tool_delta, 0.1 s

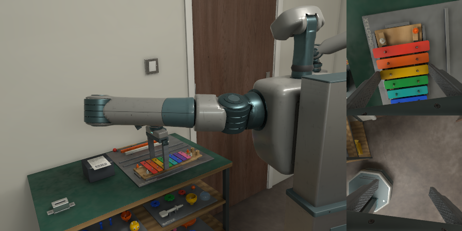R 688 389 1339, 0 100 0, 97 0 26, 128. L -100 577 1142, 1 100 0, -54 0 84, 120. Base. Camera 1421, -2 30 95, 100 6 0

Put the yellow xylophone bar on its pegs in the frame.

R500500500500500500500 L501500502500500500490 B500500500
